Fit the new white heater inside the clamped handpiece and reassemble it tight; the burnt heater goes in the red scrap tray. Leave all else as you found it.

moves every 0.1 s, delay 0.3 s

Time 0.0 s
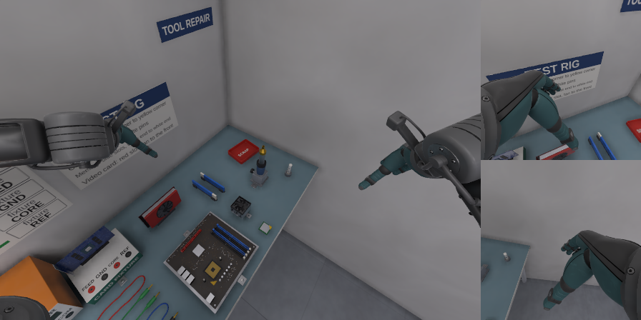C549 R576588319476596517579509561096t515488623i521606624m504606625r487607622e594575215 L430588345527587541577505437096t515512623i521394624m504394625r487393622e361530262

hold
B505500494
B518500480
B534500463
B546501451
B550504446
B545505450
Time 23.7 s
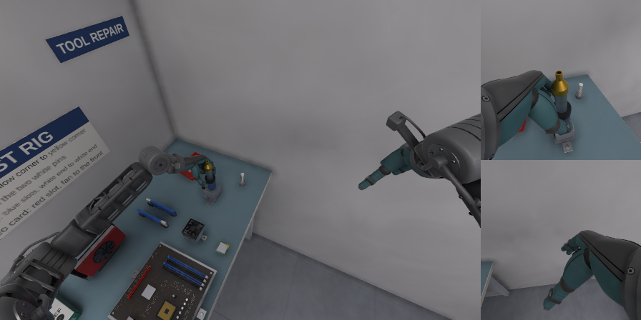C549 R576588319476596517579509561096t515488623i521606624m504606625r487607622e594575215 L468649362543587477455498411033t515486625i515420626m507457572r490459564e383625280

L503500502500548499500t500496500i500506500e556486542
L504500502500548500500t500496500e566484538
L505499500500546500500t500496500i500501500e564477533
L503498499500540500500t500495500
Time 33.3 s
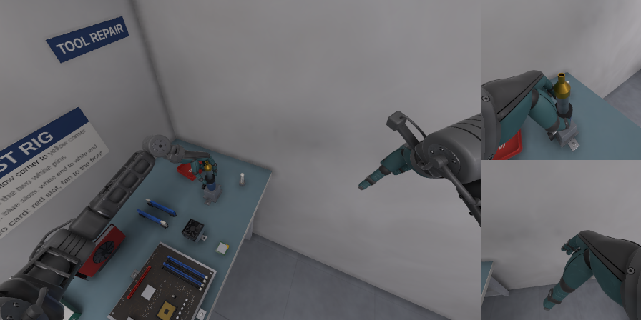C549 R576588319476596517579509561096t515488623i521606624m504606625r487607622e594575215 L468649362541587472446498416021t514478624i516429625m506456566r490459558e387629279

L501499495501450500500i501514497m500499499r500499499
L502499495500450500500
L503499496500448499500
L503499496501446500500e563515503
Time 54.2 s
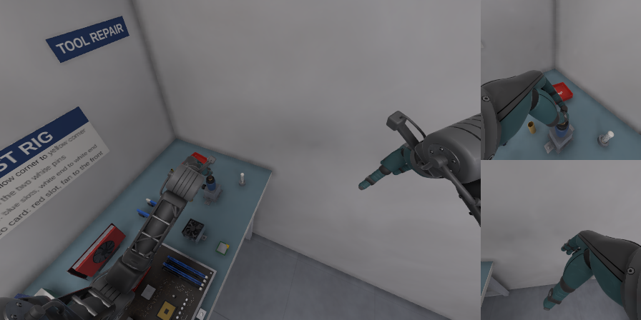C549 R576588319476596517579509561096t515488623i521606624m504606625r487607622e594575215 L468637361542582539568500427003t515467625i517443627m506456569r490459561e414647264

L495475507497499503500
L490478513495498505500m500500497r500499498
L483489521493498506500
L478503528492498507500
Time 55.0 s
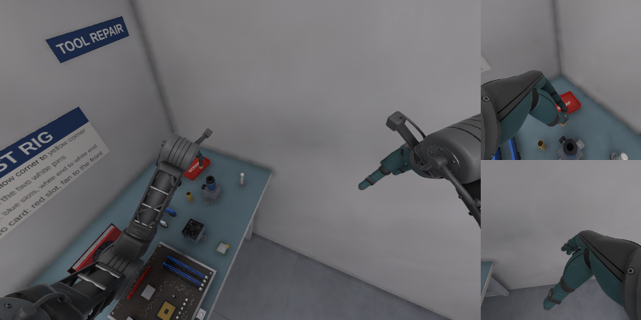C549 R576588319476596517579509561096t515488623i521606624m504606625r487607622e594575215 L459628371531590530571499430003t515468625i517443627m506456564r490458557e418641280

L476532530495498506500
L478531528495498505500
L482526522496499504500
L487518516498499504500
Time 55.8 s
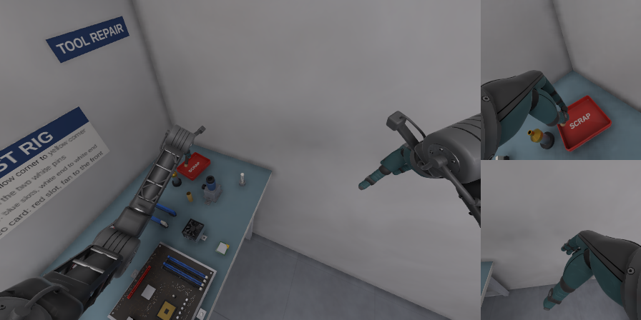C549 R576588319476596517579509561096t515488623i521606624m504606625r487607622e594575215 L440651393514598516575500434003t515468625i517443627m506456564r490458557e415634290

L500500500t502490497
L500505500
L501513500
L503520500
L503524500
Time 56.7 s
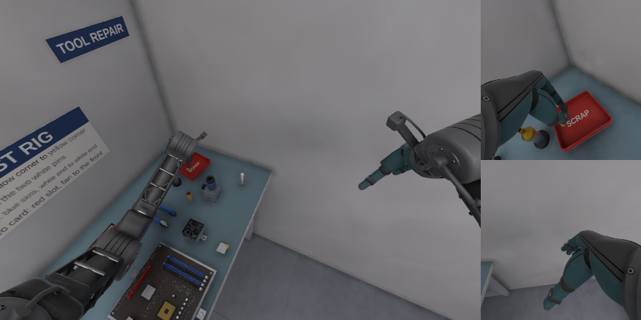C549 R576588319476596517579509561096t515488623i521606624m504606625r487607622e594575215 L441660394514598516575500434003t516467625i517443627m506456564r490458557e416635289

L510513510
L509513509
L507513508
L505512506
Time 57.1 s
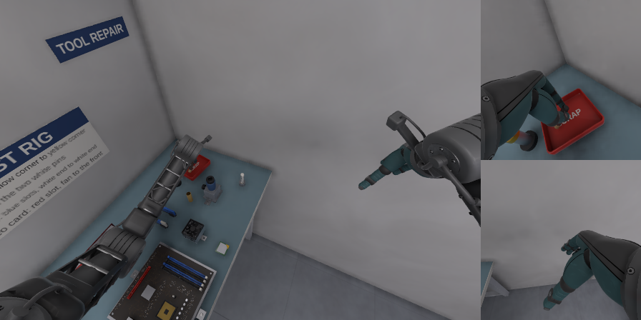C549 R576588319476596517579508561096t515488623i521606624m504606625r487607622e594575215 L444665398514598516575500434003t517467625i517443627m506456564r490458557e419634291

L503511504
L503511503t501492498
L502508502t500496499i500505498
L501504501t500501500i500499500
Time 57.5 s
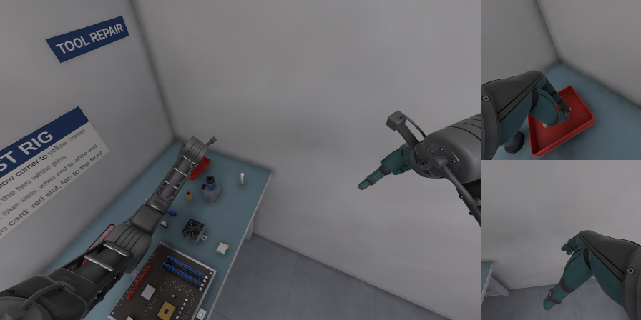C549 R576588319476596517579509561096t515488623i521606624m504606625r487607622e594575215 L447670401514598516575500434003t517467625i517443627m506456564r490458557e423633293

Lt500502500i500497500
Lt500504500i500495500
Lt500511500i499486499m500500502r500501503
Lt499509500i499489499m500501505r500501505
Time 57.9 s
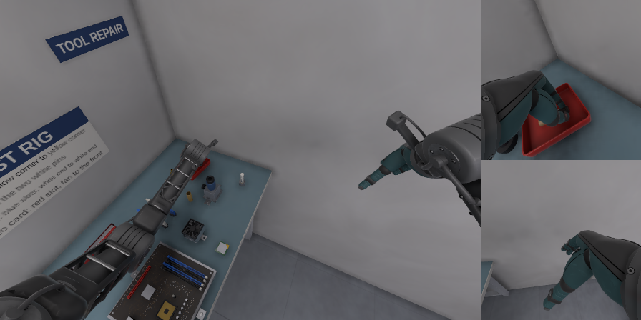C549 R576588319476596517579509561096t515488623i521606624m504606625r487607622e594575215 L448674402514598516575500434004t516468625i516442627m506456564r490458557e424633293

Lt499504500i499493499m500500504r500502506
Lm500500506r500501505
Li499501500m500500506r500501504
Li500501500m500500502
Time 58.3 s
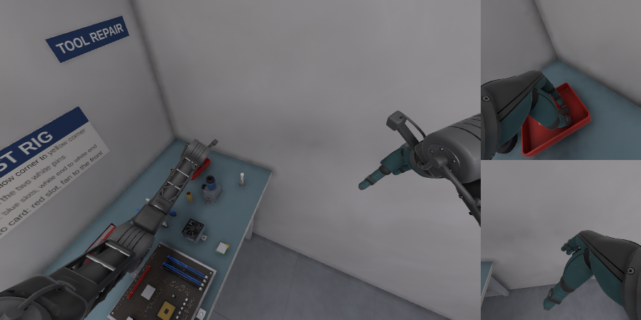C549 R576588319476596517579509561096t515488623i521606624m504606625r487607622e594575215 L448674402514598517575500434019t516477625i516430626m506457567r490459561e424633293

Li500501500m500500502
Lm500500502r500500501
hold
hold
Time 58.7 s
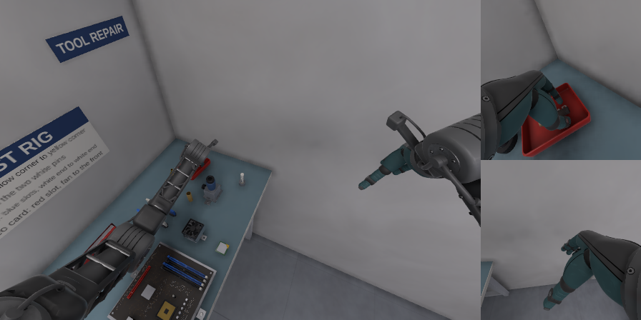C549 R576588319476596517579509561096t515488623i521606624m504606625r487607622e594575215 L448674402514598517575501434018t515476625i515430626m507457574r490460566e424633293

L500491500
L501481500t500497499i500502499
L506473498501499499500t500499500i500501500
L513471495501497499500i500501500
L525473490503495498500
L536476486505493497500
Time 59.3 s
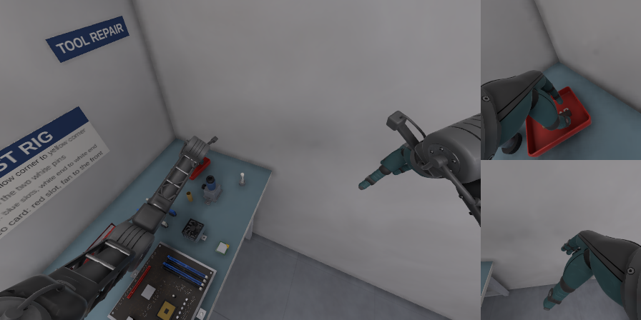C549 R576588319476596517579509561096t515488623i521606624m504606625r487607622e594575215 L449668402514598517575501434016t516475624i515431625m507457574r490460566e424632294

L542478482506492497500e520503496
L543480480506491497500
L543482478507490497500
L544484476507490496500
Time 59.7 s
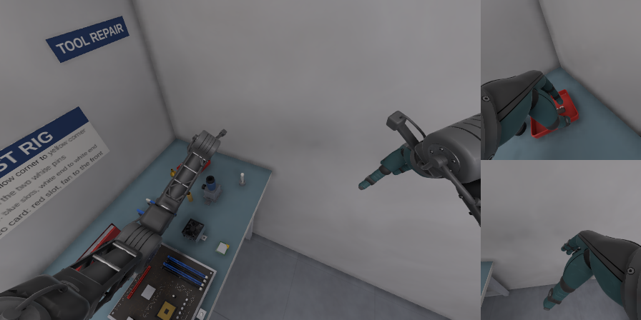C549 R576588319476596517579509561096t515488623i521606624m504606625r487607622e594575215 L461657398516596524581501441016t515475625i515431625m507457574r490460566e429633293

L543487472508490496500
L541491469508489496500
L538499465509488495500e521507482
L533507462509488495500
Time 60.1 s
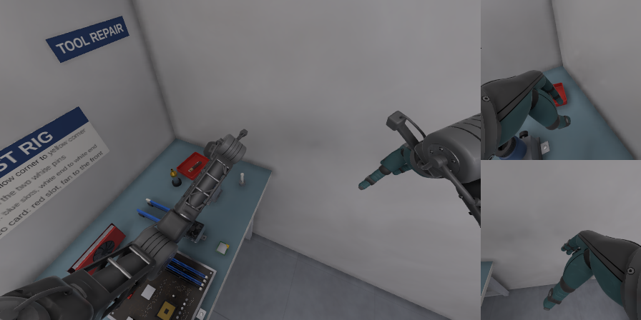C549 R576588319476596517579509561096t515488623i521606624m504606625r487607622e594575215 L479649388516592536588503453016t515475625i515431625m507457574r490460566e440634290

L522517460508489496500
L513524462507490496500
L505522472505493497500
L501516483503495499500
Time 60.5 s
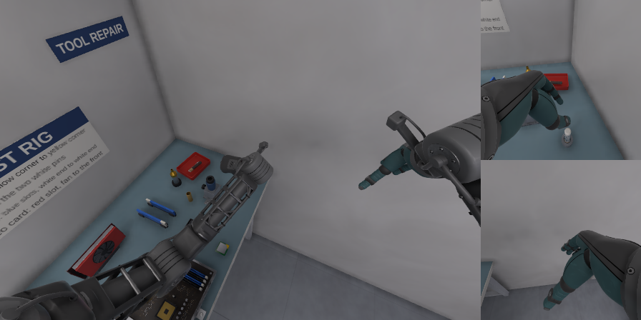C549 R576588319476596517579509561096t515488623i521606624m504606625r487607622e594575215 L495649373515585551595501470016t515475625i515431625m507457574r490460566e449638282

L500508493
hold
L500500500
hold
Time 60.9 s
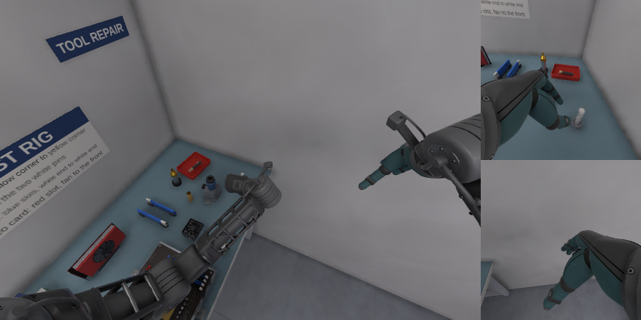C549 R576588319476596517579509561096t515488623i521606624m504606625r487607622e594575215 L497657362512581558598500479016t515475625i515431625m507457574r490460566e450643272

L500500501
L503504508
L506507516501500500500
L507507519
L506507519t500494500i500505500
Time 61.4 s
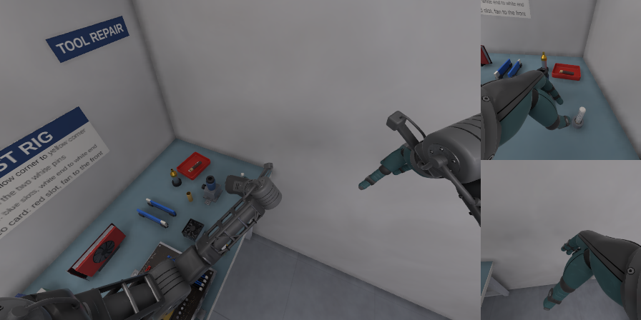C549 R576588319476596517579509561096t515488623i521606624m504606625r487607622e594575215 L497658363512581558598500479016t515475625i515431625m507457574r490460566e450643271

L505506517500501499500
L503504514t500494500i500505500
L501502508t499494500i500505500
Lt499495500i500505500
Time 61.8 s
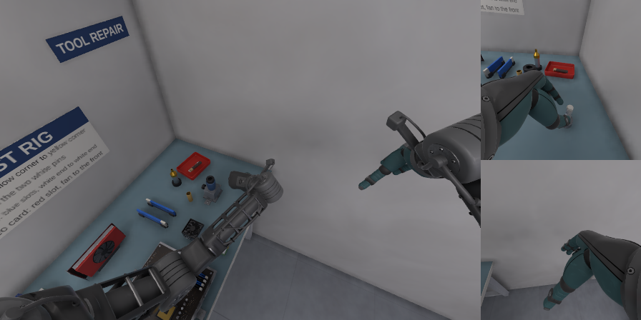C549 R576588319476596517579509561096t515488623i521606624m504606625r487607622e594575215 L500661371512580558598500479013t516473625i515434625m507457574r490460566e453640275

Lt499494500i500505500
Li500502500
Lt501495498i501505498m500500499r500500499
Lt501492497i501508497m500500497r500500497
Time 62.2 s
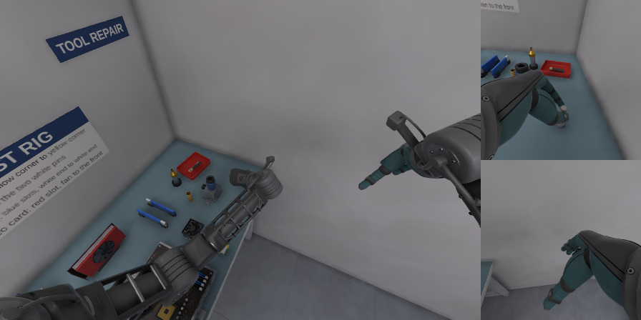C549 R576588319476596517579509561096t515488623i521606624m504606625r487607622e594575215 L500662374513580558598499479003t515466625i515439626m507457574r490460566e455638277

Lt501493497
Lt501491498i502509498m500500497r500500497
L500499500i501508498m500500497r500500497
L500493500m500500497
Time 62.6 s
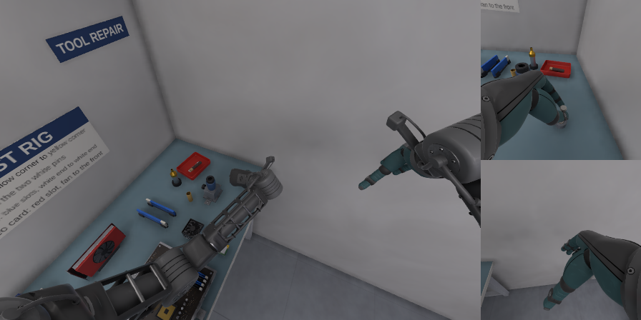C549 R576588319476596517579509561096t515488623i521606624m504606625r487607622e594575215 L500662374513580558598499479002t515465625i516440625m507457573r490460564e455638277

L500485500m500500497r500500497
L497476499500501500500e496499505
L491468497500503500500m500500497r500499498
L481463493500508500500
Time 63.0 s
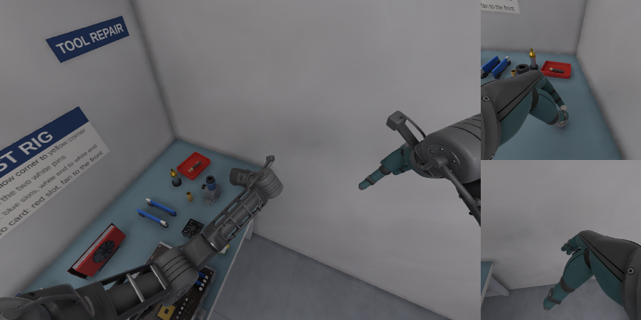C549 R576588319476596517579509561096t515488623i521606624m504606625r487607622e594575215 L500660373513580558598499479002t515465625i516440626m507456569r490460561e455638277

L471461489500513501500
L465459486500515501500m500499498r500499499
L463460486500516500500e460508498
L464463486500517500500e458505498
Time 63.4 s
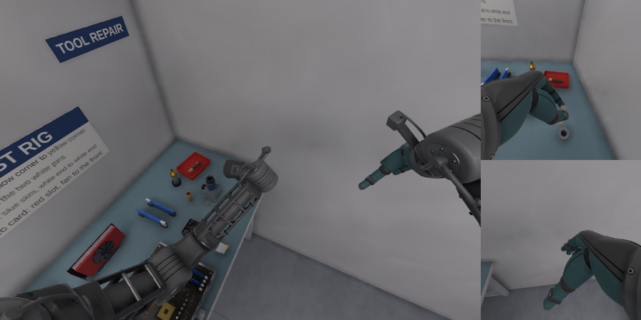C549 R576588319476596517579509561096t515488623i521606624m504606625r487607622e594575215 L495645371518580557596499471002t515465625i516440626m507456566r490459559e450639278

L464468486500518500500
L467480488500518500500
L471492490500517500500
L479504492500514500500
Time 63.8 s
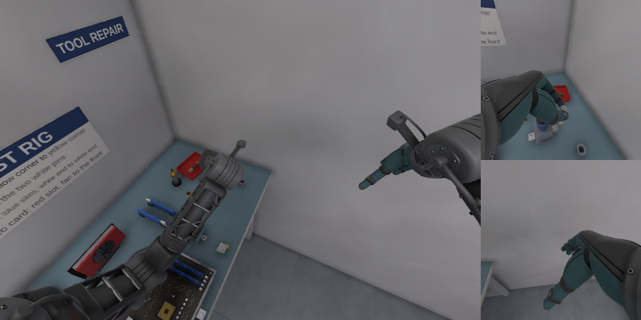C549 R576588319476596517579509561096t515488623i521606624m504606625r487607622e594575215 L480629365531580551585500448002t515465625i516440626m507455565r490458558e433643277

L486513495500510500500
L493517498500506500500
L497515499
L499509500
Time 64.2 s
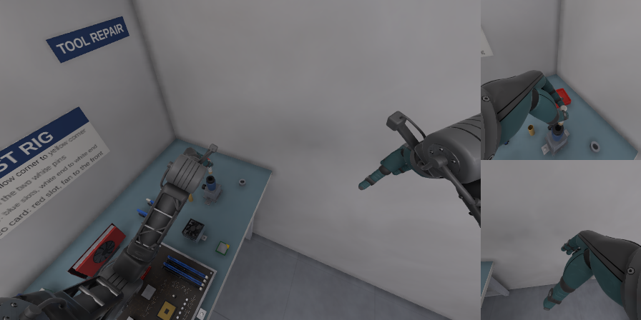C549 R576588319476596517579509561096t515488623i521606624m504606625r487607622e594575215 L469627361542580542571499430002t515465625i516440626m507455565r490458558e418645271

L500504500500500500500
hold
hold
hold
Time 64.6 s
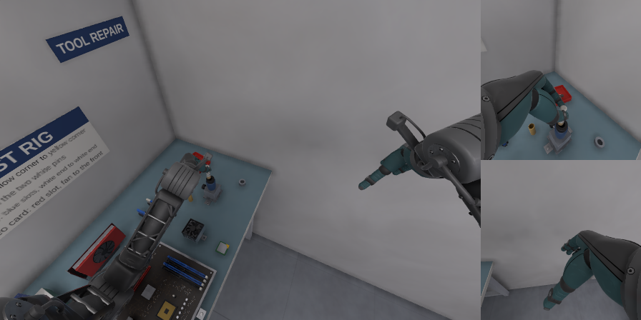C549 R576588319476596517579509561096t515488623i521606624m504606625r487607622e594575215 L468633360544580540568499427002t515465625i516440626m507455565r490458558e413646265

L501500500
L502502500501500499500
L502504500
L501505499
L500505500e495500498
L500506500
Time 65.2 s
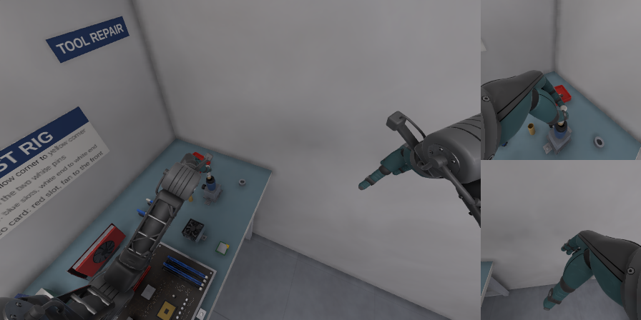C549 R576588319476596517579509561096t515488623i521606624m504606625r487607622e594575215 L468633360544580541568499427002t515465625i516440626m507455565r490458558e414646265

L500506500
L500505500
L500503500
hold
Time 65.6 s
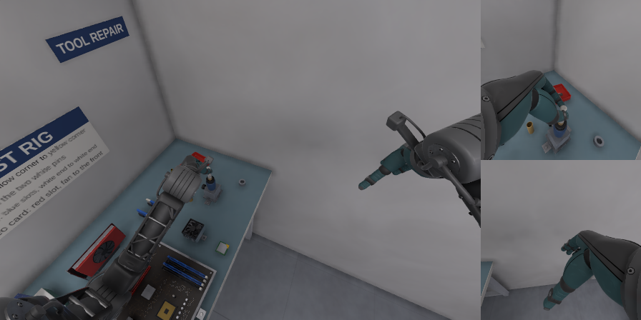C549 R576588319476596517579509561096t515488623i521606624m504606625r487607622e594575215 L468636360545580541568499427002t515465625i516440626m507455565r490458558e412646263

hold
Lt501494498i501506498
Lt500498499i500502499
Lt500501500i500499500
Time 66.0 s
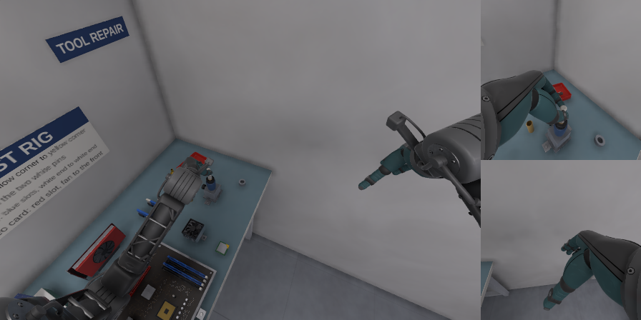C549 R576588319476596517579509561096t515488623i521606624m504606625r487607622e594575215 L468637360545580541568499427003t515465625i516440626m507455565r490458558e412647263

Lt500503500i500497500
Lt500505500i499495500
Lt500511500i499490500m500500502r500501504
Lt500508500i499494500m500503505r500501505
Lt500504500m500502505r500501506
Li500501500m499500503r500501504
Lm499500502r500500503
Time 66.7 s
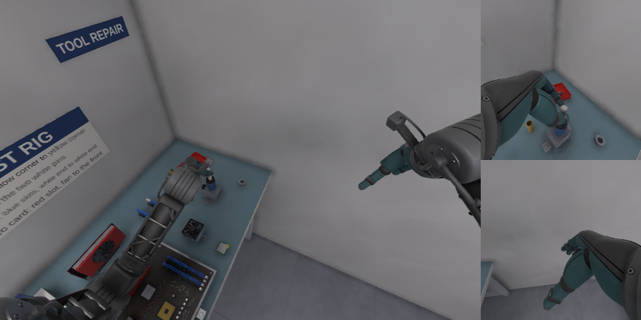C549 R576588319476596517579509561096t515488623i521606624m504606625r487607622e594575215 L468637360545580541568499427011t515471625i515434626m507455565r490458558e412647263

Lm500500502r500500502
Lm500500502
L499499499m500500502
L495494495m500500502
L490490491t500501500i500499500m500500502
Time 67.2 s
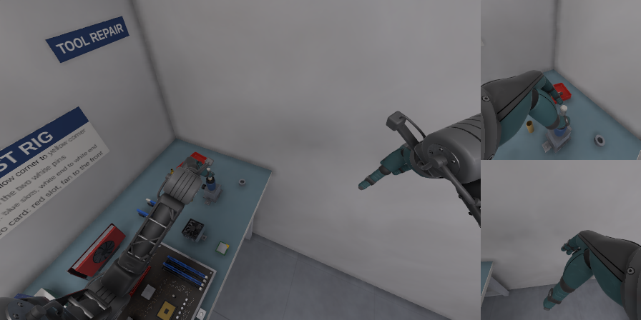C549 R576588319476596517579509561096t515488623i521606624m504606625r487607622e594575215 L468637360545580541568499427016t515475625i515431626m506457571r490460566e412647263

L484493488
L478502488499499501500m500499501
L473517487499498502500m500499501e480499475
L470529487499497502500e476498466
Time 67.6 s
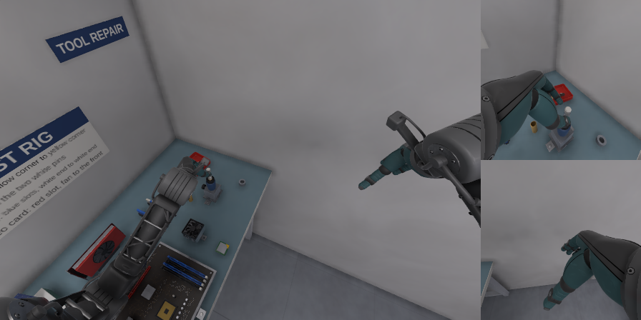C549 R576588319476596517579509561096t515488623i521606624m504606625r487607622e594575215 L465634357545579541568499427016t515475625i515431626m506458573r490460566e411647262

L469537487498496502500e477497462
L470540487498496502500e481495461
L472541489499497502500e484494463
L474538490499498502500e487493468
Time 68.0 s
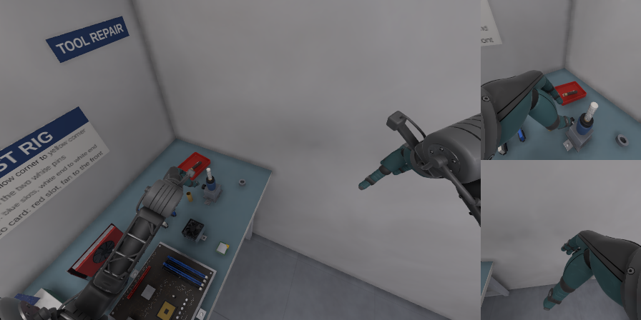C549 R576588319476596517579509561096t515488623i521606624m504606625r487607622e594575215 L452645351541581541571500430018t515476625i515430626m507457574r490460566e400646247

L480530492499498501500e491495478
L488520495e495496486
L495511498
hold
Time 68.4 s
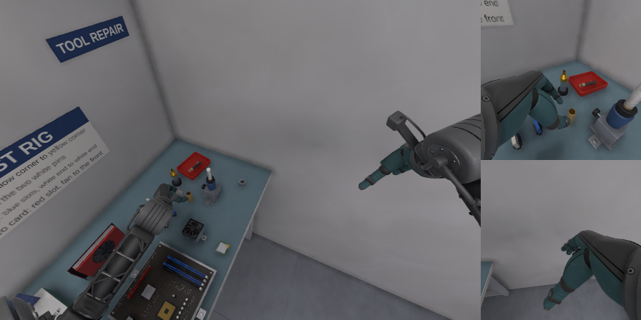C549 R576588319476596517579509561096t515488623i521606624m504606625r487607622e594575215 L442659347538583541573500432018t515476625i515430626m506457574r490460566e395644236

hold
hold
L505503506499499501500
L510506511
